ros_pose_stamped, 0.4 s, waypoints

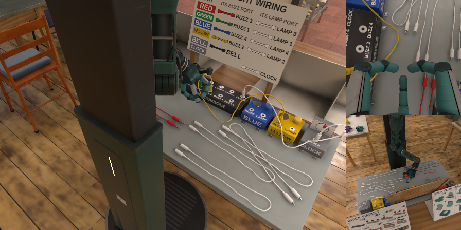R 287 -17 77, -5 -47 -88, -92 36 -14, 23, tips 0 -20 136, 17 10 136, -17 10 136. Base. Camera -417 -411 781, 57 43 -70, 60 -80 1
pose: {position: {x: 0.2870, y: -0.0172, z: 0.0772}, orientation: {x: 0.531, y: -0.812, z: 0.188, w: 0.152}}
gripper: {position: 0.0232}
thumb: {thumb_x: 0.0000, thumb_y: -0.0202, thumb_z: 0.1360}
index: {index_x: 0.0167, index_y: 0.0097, index_z: 0.1359}
middle: {middle_x: -0.0174, middle_y: 0.0101, middle_z: 0.1361}
base: {forward: 0.0000, left: 0.0000, turn_left: 0.000}

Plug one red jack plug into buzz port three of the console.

pose: {position: {x: 0.2291, y: 0.0404, z: 0.0606}, orientation: {x: 0.693, y: -0.671, z: 0.162, w: 0.206}}
gripper: {position: 0.0233}
thumb: {thumb_x: 0.0000, thumb_y: -0.0208, thumb_z: 0.1364}
index: {index_x: 0.0171, index_y: 0.0099, index_z: 0.1358}
middle: {middle_x: -0.0175, middle_y: 0.0098, middle_z: 0.1362}
base: {forward: 0.0001, left: 0.0000, turn_left: 0.000}
